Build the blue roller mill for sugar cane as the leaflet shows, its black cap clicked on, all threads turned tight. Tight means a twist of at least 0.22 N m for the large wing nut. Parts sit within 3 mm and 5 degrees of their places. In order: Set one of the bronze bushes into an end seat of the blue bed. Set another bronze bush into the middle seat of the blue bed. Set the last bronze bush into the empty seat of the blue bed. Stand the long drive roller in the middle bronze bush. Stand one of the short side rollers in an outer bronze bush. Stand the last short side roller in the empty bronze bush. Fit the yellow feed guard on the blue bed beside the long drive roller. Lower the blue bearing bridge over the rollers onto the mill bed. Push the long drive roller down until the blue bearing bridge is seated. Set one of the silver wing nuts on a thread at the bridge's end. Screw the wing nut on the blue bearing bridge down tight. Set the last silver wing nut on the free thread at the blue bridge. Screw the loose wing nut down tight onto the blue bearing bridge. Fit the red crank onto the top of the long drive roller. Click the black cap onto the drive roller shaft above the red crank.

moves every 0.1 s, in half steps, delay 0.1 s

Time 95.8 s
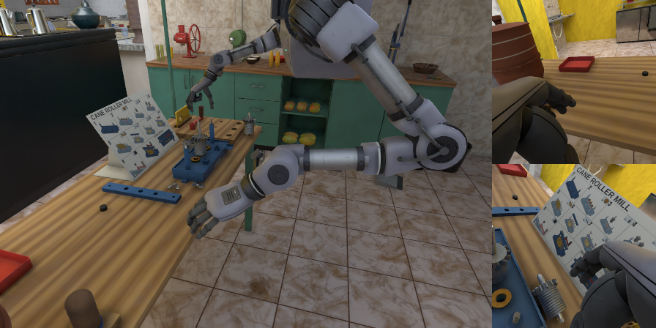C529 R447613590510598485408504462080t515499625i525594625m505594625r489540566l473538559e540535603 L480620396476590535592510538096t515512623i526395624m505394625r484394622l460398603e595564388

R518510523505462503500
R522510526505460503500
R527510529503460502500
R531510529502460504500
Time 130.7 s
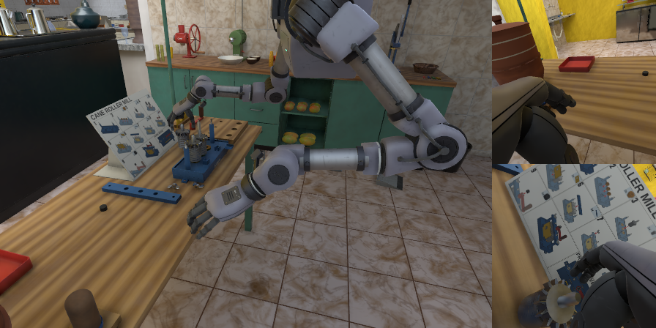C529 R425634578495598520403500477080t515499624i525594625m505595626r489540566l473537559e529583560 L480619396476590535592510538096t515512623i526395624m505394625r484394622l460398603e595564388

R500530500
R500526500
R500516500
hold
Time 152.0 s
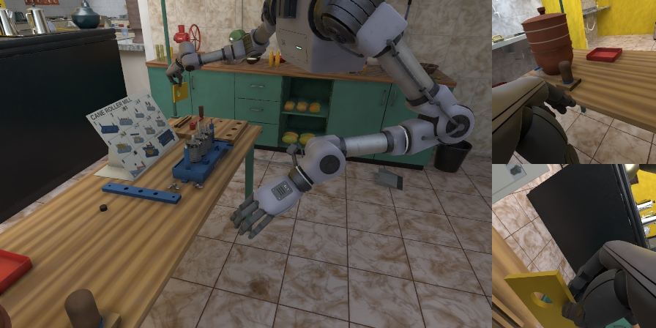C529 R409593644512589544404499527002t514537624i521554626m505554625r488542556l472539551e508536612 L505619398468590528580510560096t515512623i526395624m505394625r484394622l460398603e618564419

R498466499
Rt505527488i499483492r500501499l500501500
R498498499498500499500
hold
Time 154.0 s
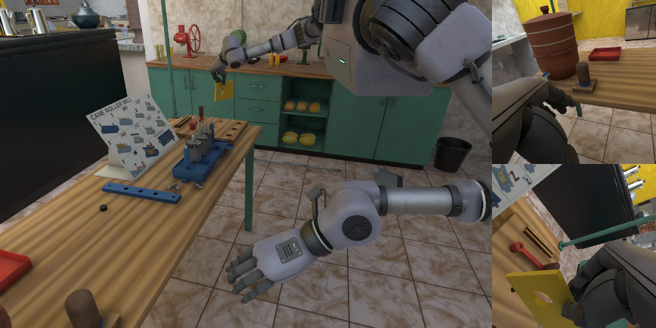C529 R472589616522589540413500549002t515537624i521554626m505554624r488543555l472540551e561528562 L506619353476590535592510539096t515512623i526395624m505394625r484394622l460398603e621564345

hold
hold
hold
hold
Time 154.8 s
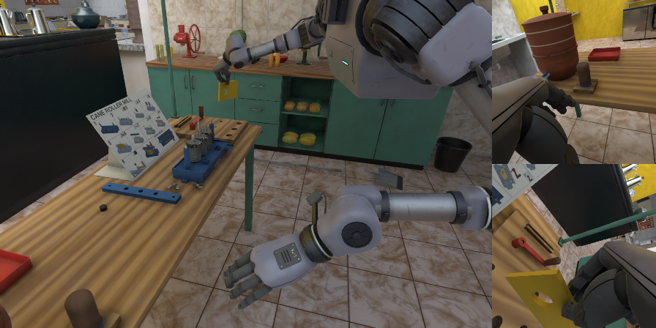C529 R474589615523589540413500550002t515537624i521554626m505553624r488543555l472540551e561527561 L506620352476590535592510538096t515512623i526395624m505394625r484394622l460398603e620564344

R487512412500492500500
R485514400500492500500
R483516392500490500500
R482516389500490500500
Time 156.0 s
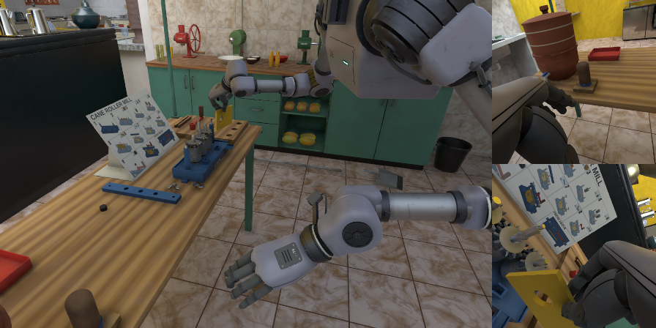C529 R471608556515589543406499533002t515537624i521554626m505553624r488543555l472540551e567578526 L506620352476590535592510538096t515512623i526395624m505394625r484394622l460398603e620565345

R471558418500492500500
R473554424500492500500
R479542439500494500500t504526489i499482492
R486530458500496500500
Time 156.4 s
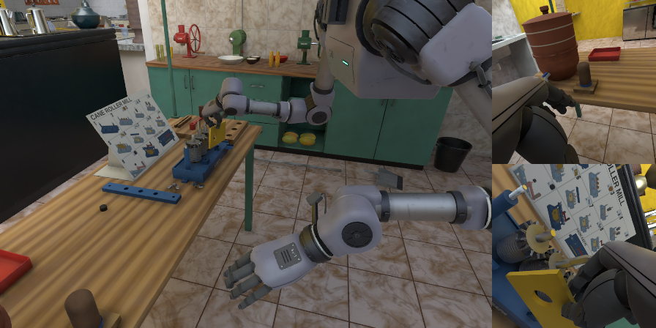C529 R465620540513589544404500528002t515537624i521554626m505553624r488543555l472540551e562589503 L506619352476590535592510538096t515512623i526395624m505394625r484394622l460398603e620565345

R492516479
hold
hold
hold
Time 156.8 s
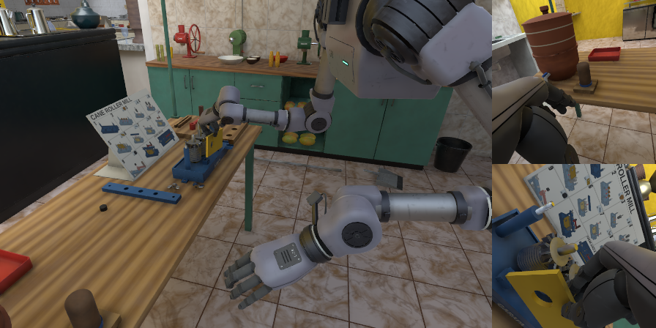C529 R464623535512589544404500527002t515537624i521554626m505553624r488543555l472540551e561590499 L506619352476590535592510538096t515512623i526395624m505394625r484394622l460398603e620564344

hold
hold
R496498502503498499500
R491498504503496499500
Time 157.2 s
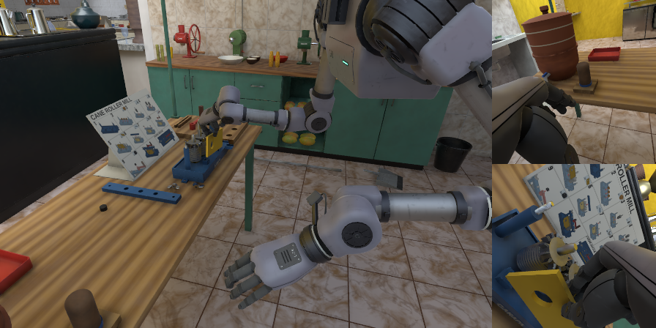C529 R464623536512589544404500527002t515537624i521554626m505553624r488543555l472540551e561590499 L506620352476590535592510538096t515512623i526395624m505394625r484394622l460398603e620564344

R488498504503494499500
R488498504504494498500
R489500502504494498500
R490500501501494498500
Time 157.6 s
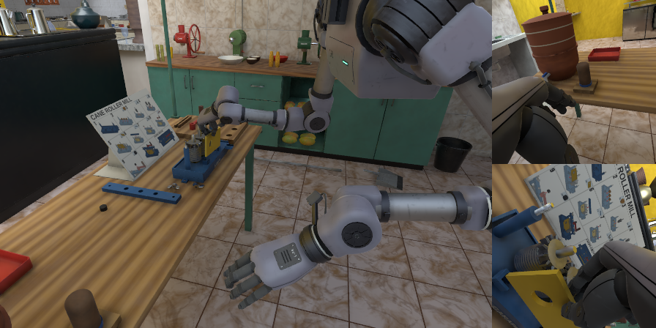C529 R462623537511588546403500523002t515537624i521554626m505553624r488543555l472540551e559590499 L506620352476590535592510538096t515512623i526395624m505394625r484394622l460398603e620564344

R493504500501496498500
R496506502
R497510501
R499510502
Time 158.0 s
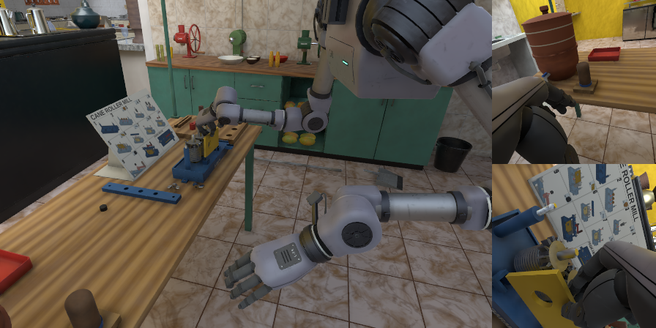C529 R460624537511587547402501521002t515537624i521554626m505553624r488543555l472540551e558590499 L506620352476590535592510538096t515512623i526395624m505394625r484394622l460398603e620564344

R501508503
R501506506
R502506508
R502506508
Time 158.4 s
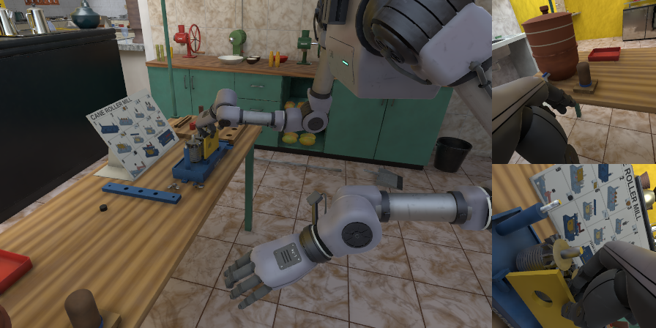C529 R460626537511587547402501521002t515537624i521554626m505553624r488543555l472540551e559590500 L506620352476590535592510538096t515512623i526395624m505394625r484394622l460398603e620564344

R501506503504500500500
R500508496508500498500
R498508492508500498500
R498508492507500497500
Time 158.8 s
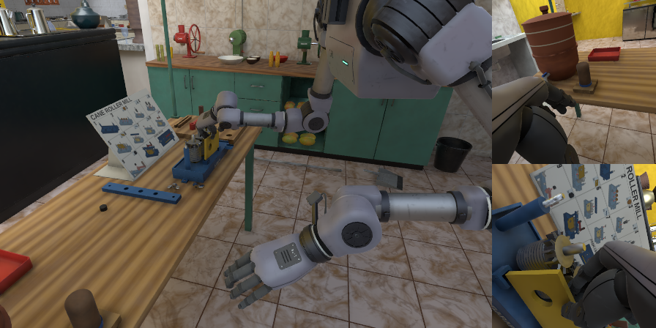C529 R461628538512586550402501521002t515537624i521554626m505553624r488543555l472540551e558590498 L506620352476590535592510538096t515512623i526395624m505394625r484394622l460398603e620564344

R496508495507500497500
R497508493506500499500
R497510493504500500500
R499508497
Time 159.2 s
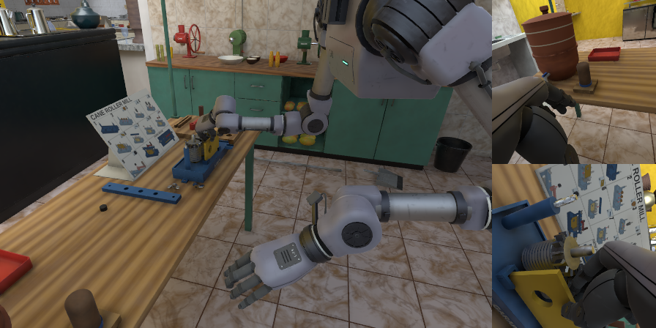C529 R460630536512584553402501521002t515537624i521554626m505553624r488543555l472540551e557591494 L506619352476590535592510538096t515512623i526395624m505394625r484394622l460398603e620564344

R498506499
R500498500
R502498501
hold
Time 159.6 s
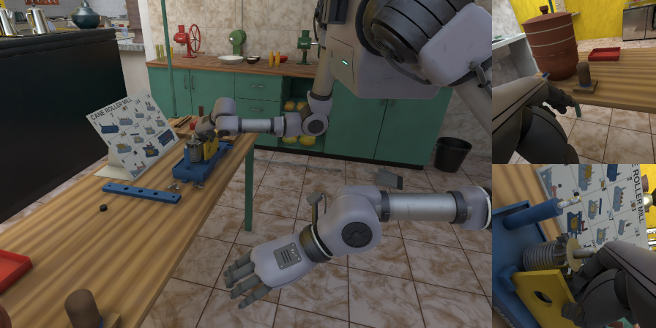C529 R460630536512583554402501521002t515536624i521554626m505553624r488543555l472540551e558591494 L506620352476590535592510538096t515512623i526395624m505394625r484394622l460398603e620564344

hold
hold
hold
Rt502524490i499484493m500489494 L483494489t500499500i500501500m500501500r500501500
R502500501t501511497i499493498m500495498 L466488479t500496501i500504501m500504500r500504500l501503502
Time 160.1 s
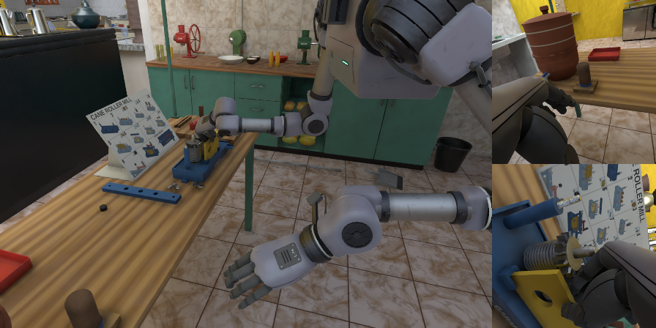C529 R460630537512583554402501521002t515536624i521554626m505553624r488543555l472540551e558591494 L505619352476590535592510538096t515512623i526395625m505394625r484394622l460398603e619565343

R501500498t500499500i500501500m500500499 L458486473t500493501i499507501m500508500r501508500l501505503
R504496498m500501500 L465488478t500491501i499509501m500510500r501510500l502508504
R504472498498500499500 L479494489t500489500i499510500m500511500r501510500l502508504
R502446494494500501500t500500499i500501500m500501500 Lt500489500i499510500m500511500r501510500l502509503
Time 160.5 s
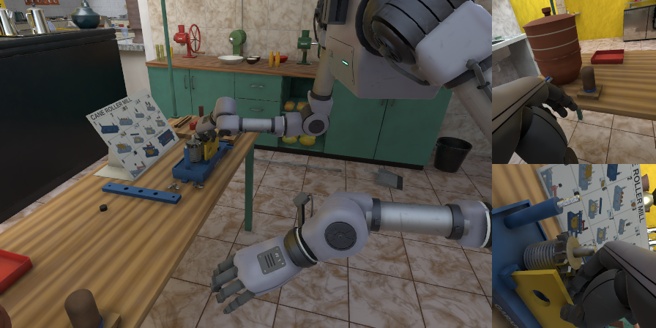C529 R461628536512584554402501521006t515534625i521556626m505554624r488543555l472540551e558591495 L498617347476590535592510538082t515502624i525405626m505404625r485404622l462406607e613566332

R499434483486502510500t500498500i500502500m500502500 L499500502t500489500i499510500m500511500r501511500l502509502
R499432468477504518500t500496500i501506499m500505500r500498504l500498504 Lt500494500i499510500m500510500r501510500l502508501
R498436458470504521500t500498500m500505500r500497506l500499504 Lt500494500i500504500m500505500r500505500l501506500
R496436457467504522500m500504501r500498508l500499504 Lt500495500i500504500m500504500r500504500
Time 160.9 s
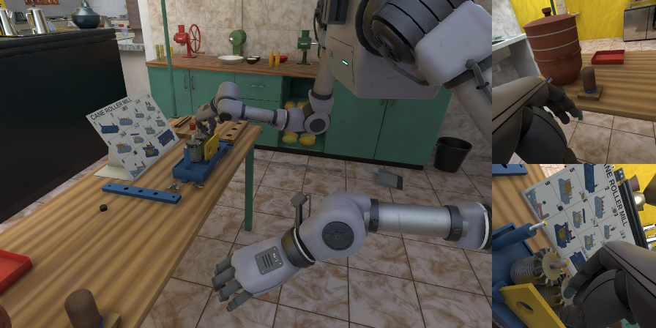C529 R460614530503591540403493523012t515532624i522560625m505558624r488541559l473539554e560590497 L498617347476590535592510538060t515492624i524417626m505416625r486416622l464417609e613566332

R497438460468504520500l500499505 Lt500492500r500502500l500501500
R498438458467504522500m500501501r500500505 Lt500499500i500501500m500501500r500501500
R498442458469504523500 Lt500497500i500502500m500501500
R498440458468504525500 Lt500502500i500500499
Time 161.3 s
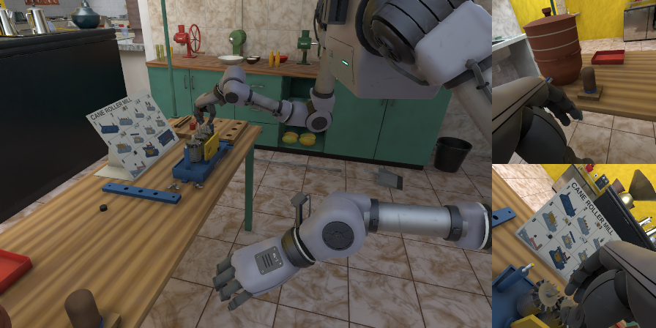C529 R459602520489598519406484529014t515532624i522561625m505561625r489540565l473538559e562590501 L498617347476590535592510538054t515487624i524418626m505418625r486418622l465418609e613566332

R497440456468504525500l500500501
R498442458469504523500 Li500499500
R498444458469504523500
R499446461472504522500
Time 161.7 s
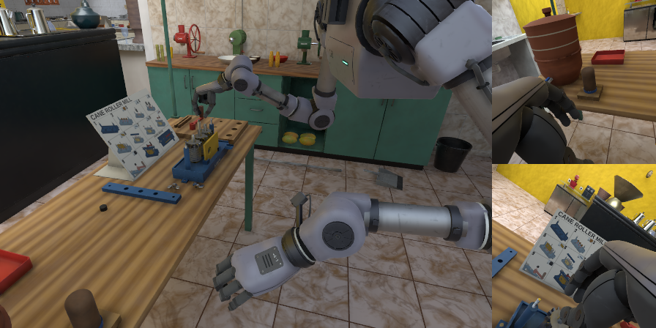C529 R458589511472596498410475536014t515532624i522561625m505561625r489540566l473538559e565589504 L498617347476590535592510538055t515488624i524418625m505419625r486418622l465418609e613566332

R499458468477504518500
R499468476481504514500
R499482487
R498494496496500502500
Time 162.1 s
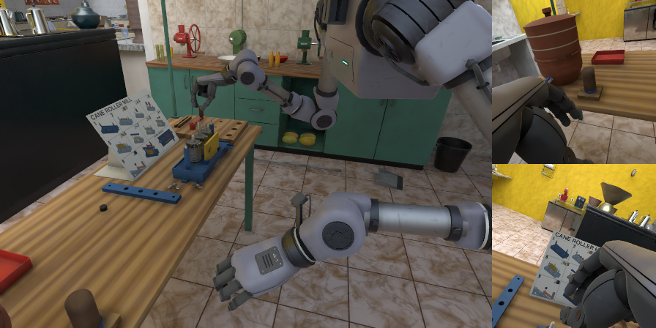C529 R457582505462592486414471542014t515532624i522561625m505561625r489540566l473538560e566589503 L498617347476590535592510538055t515488624i524418625m505419625r486418622l465418609e613566332

hold
hold
hold
hold
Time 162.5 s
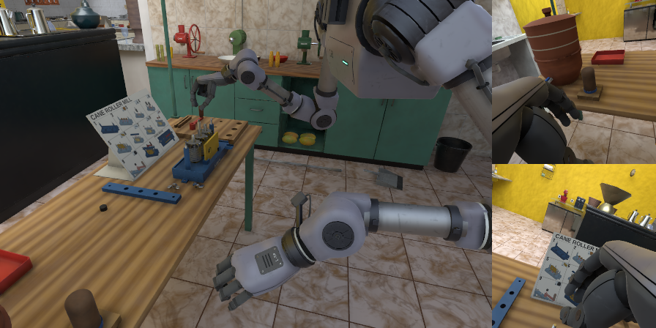C529 R457582505462592486414471542014t515532624i522561625m505561625r489540566l473538560e566589504 L498617347476590535592510538055t515488624i524418625m505419625r486418622l465418609e613566332

L501500498
L503500499
hold
hold
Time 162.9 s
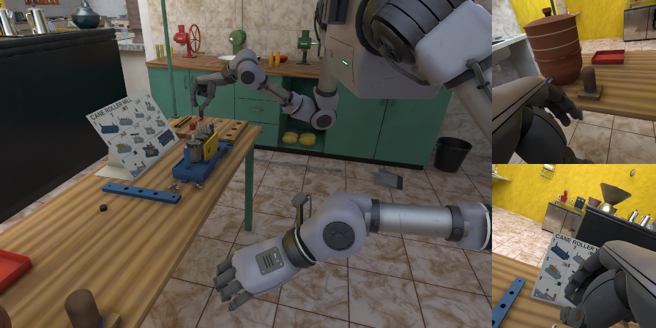C529 R457582505462592486414471542014t515532624i522561625m505561625r489540566l473538560e566589504 L498617347476590535592510538055t515488624i524418625m505419625r486418622l465418609e613565332

hold
hold
hold
B501500497
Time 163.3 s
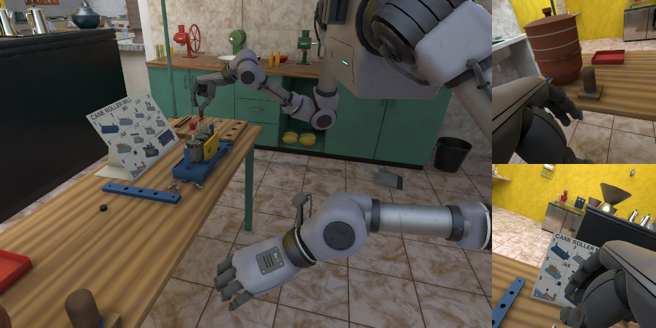C529 R457582505462592486414471542014t515532624i522561625m505561625r489540566l473538560e566589504 L498617347476590535592510538055t515488624i524418625m505419625r486418622l465418609e613565332

B502499490
R500500500 B503497481
B504496473
B505495465
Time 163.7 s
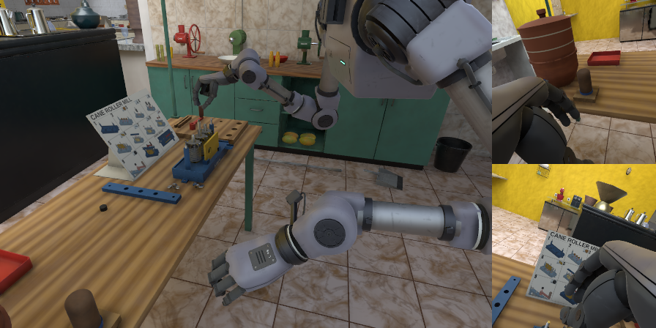C529 R460582511462592488416471546014t515532624i522561625m505561625r489540566l473538560e569589505 L493617352478590536594510534055t515488624i524418625m505419625r486418622l465418609e608565331

B506494459
B508493451
B509491444
B510490438
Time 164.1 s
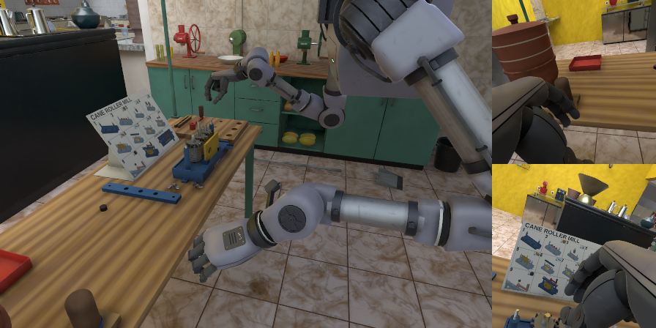C529 R470582528460591493423471557014t515532624i522561625m505561625r489540566l473538560e577589507 L482617366483590539597510521055t515488624i524418625m505419625r486418622l465418609e592566330

B510490432
B511489427
B512489424
B512488421
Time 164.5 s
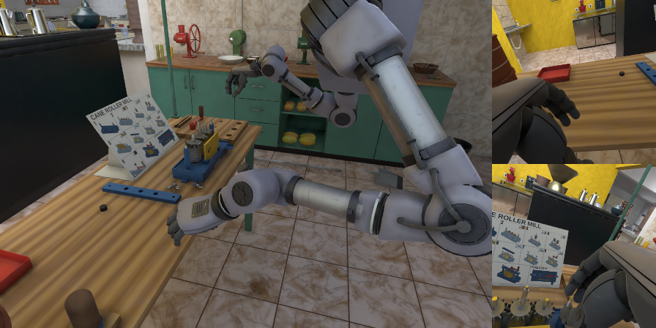C529 R493582554460591502438471573014t515532624i522561625m505561625r489540566l473538560e591589509 L466617394492590542599510498055t515488624i524418625m505419625r486418622l465418609e568566332

B512488417
B513487414
B513487415
B514486412
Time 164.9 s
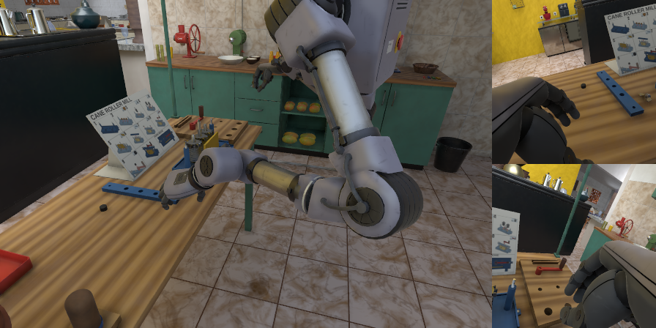C529 R519582573461591511455471585014t515532624i522561625m505561625r489540566l473538560e606589507 L458617421501591542597510476055t515488624i524418625m505419625r486418622l465418609e542566341

B513486412
B513487413
B513487415
B513488417
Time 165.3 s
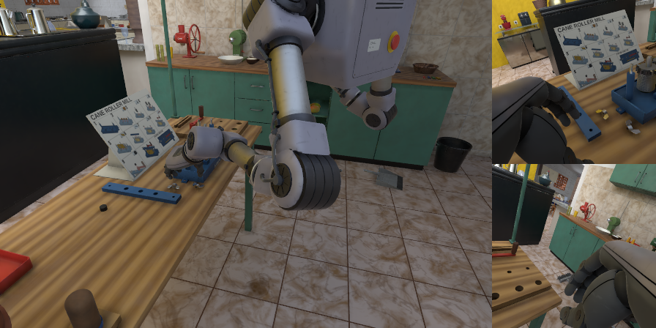C529 R557582588466591521481471594014t515532624i522561625m505561625r489540566l473538560e621589501 L457617460513591540586510450055t515488624i524418625m505419625r486418622l465418609e517566357

B512488420
L500500500 B511489425
B511489429
B510490434
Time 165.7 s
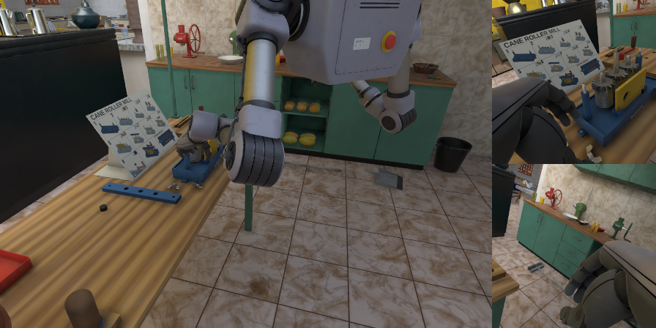C529 R585582591470591527499471596014t515532624i522561625m505561625r489540566l473538560e633589493 L462617485521591537575510434055t515488624i524418625m505419625r486418622l465418609e499566375

B509491442
B508492448
B507493454
B506495461
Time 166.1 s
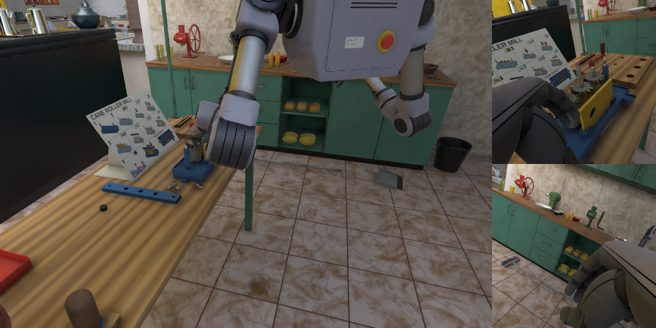C529 R608582591475591532514471595014t515532624i522561625m505561625r489540566l473538560e640589486 L470617505526590533564510424055t515488624i524418625m505419625r486418622l465418609e490566390

B505496469
B504497476
B503498484
B501499493
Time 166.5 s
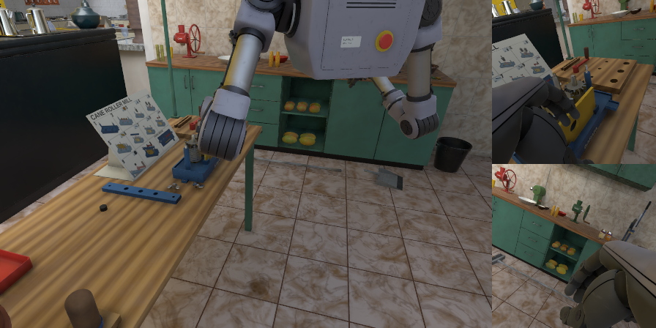C529 R619582589478592534521471593014t515532624i522561625m505561625r489540566l473538560e643589482 L475617514529590531558510419055t515488624i524418625m505419625r486418622l465418609e486565398

hold
hold
hold
hold
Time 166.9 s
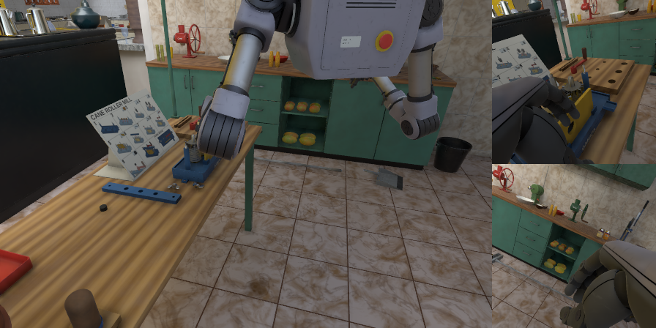C529 R619582589478592534521471593014t515532624i522561625m505561625r489540566l473538560e643589482 L475617514529590531558510419055t515488624i524418625m505419625r486418622l465418609e486565398

L492480516500502500500
L482458536499504502500
L465442556498508503500
L452444564496512502500
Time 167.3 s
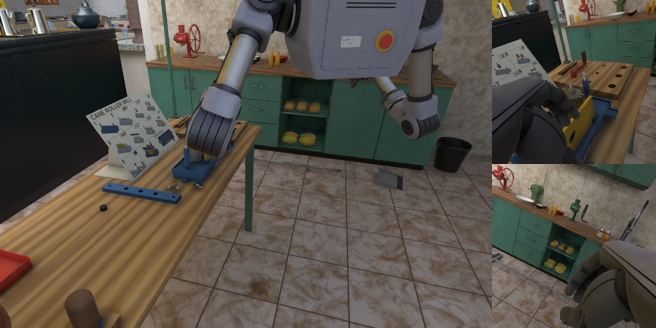C529 R619582589478592534521471593014t515532624i522561625m505561625r489540566l473538560e643589482 L471610520529591530556510417055t515488624i524418625m505419625r486418622l465418609e473564403

L437450566494518506500
L426464564493522507500
L417480556492528509500
L412496546491532511500
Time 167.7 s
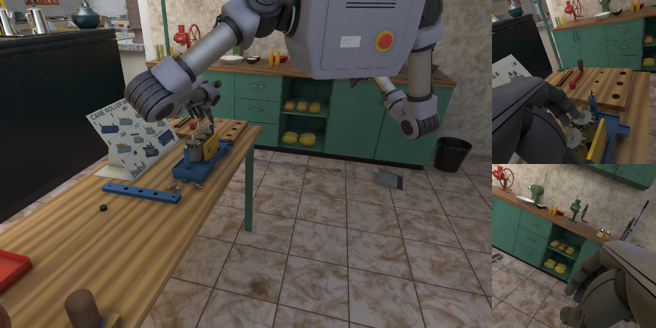C529 R619582589478592534521471593014t515532624i522561625m505561625r489540566l473538560e643589482 L454602534528594519539507408055t515488624i524418625m505419625r486418622l465418609e437541422

L414514528493532512500
L420530514494532513500
L426544493494532513500
L424554478493532515500
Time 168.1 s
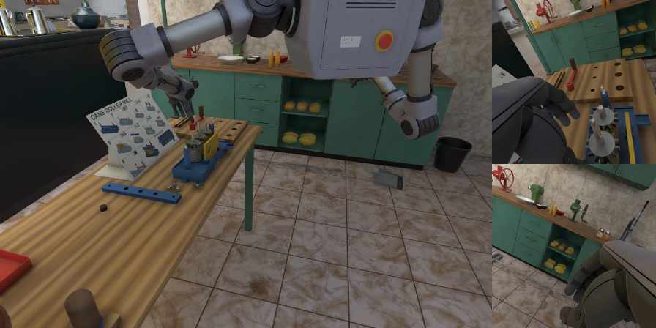C529 R620582589478592533521471593014t515532624i522561625m505561625r489540566l473538560e643589482 L439607536525596510519505402055t515488624i524418625m505419625r486418622l465418609e429531431

L422558462496530514500
L428558450497528512500
L432556436497524512500
L436550429496520510500
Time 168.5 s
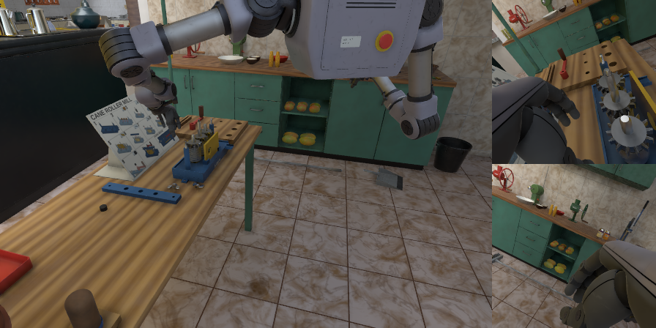C529 R619582589478592534521471593014t515532624i522561625m505561625r489540566l473538560e643589482 L424619526517598503498503400055t515488624i524418625m505419625r486418622l465418609e427527434

L439546421497516508500
L444542420497514508500
L446544416497514508500
L454548416497514505500
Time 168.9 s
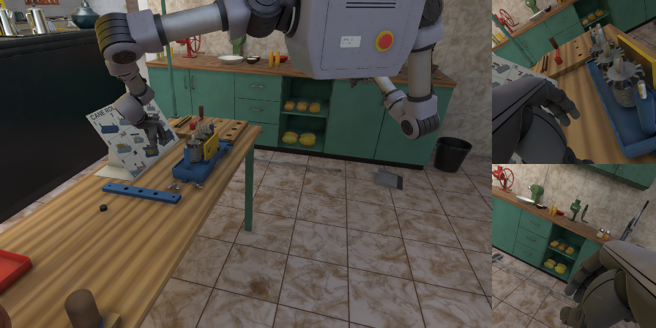C529 R619582589478592534521471593014t515532624i522561625m505561625r489540566l473538560e643589482 L411629509512599500488502401055t515488624i524418625m505419625r486418622l465418609e425523435

L455552417498512503500
L455554417500512504500
L458554421498512506500
L462550429498512506500
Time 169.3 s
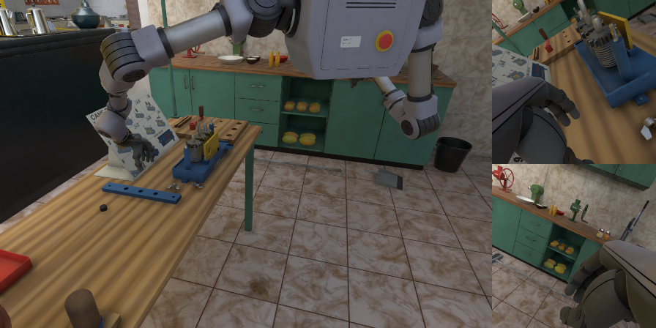C529 R619582589478592533521471593014t515532624i522561625m505561625r489540566l473538560e643589482 L401641490509600499478501402055t515488624i524418625m505419625r486418622l465418609e430534430

L468544442500510504500
L477534457498506503500
L489520476
L495508490499502502500
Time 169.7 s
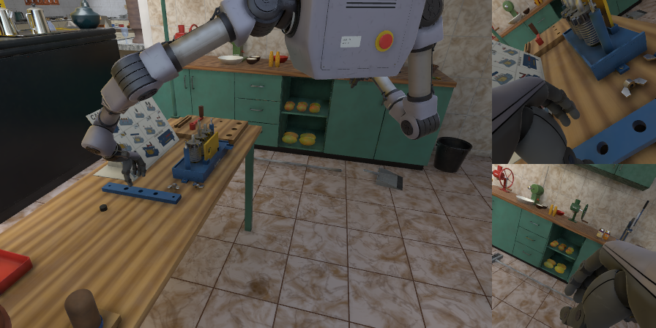C529 R619582589478592534521471593014t515532624i522561625m505561625r489540566l473538560e643589482 L397647483507600498474500403055t515488624i524418625m505419625r486418622l465418609e434543430

L498500499
hold
hold
hold
L511518498
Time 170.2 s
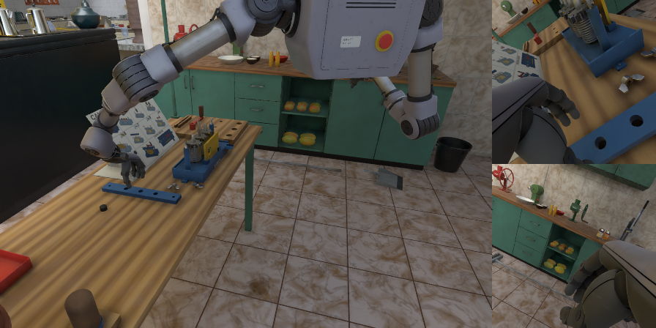C529 R619582589478592534521471593014t515532624i522561625m505561625r489540566l473538560e643589482 L397647482507600498474500404055t515488624i524418625m505419625r486418622l465418609e434543431

L520538494
L523546493
L515540495
L504534498
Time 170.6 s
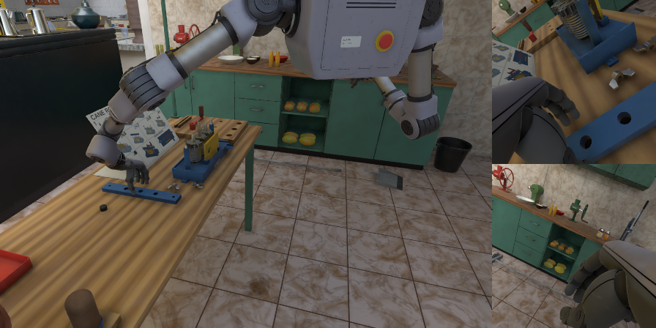C529 R619582589478592534521471593014t515532624i522561625m505561625r489540566l473538560e643589482 L401655481507600498474500404055t515488624i524418625m505419625r486418622l465418609e438551431

L501530498
L500518500
L500506500
Lm500499500
